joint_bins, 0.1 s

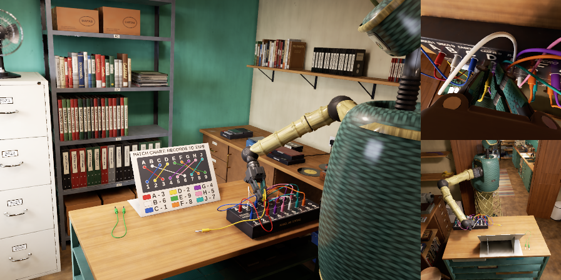R joints 107 64 38 87 -38 -88 -138, 574 -486 915, -57 52 -63, -66 -75 -1, 12. Torso joints 748. Camera 12 919 1575, 50 -82 -26, -85 -53 5

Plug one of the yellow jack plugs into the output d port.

127 128 128 127 129 127 128 0 128
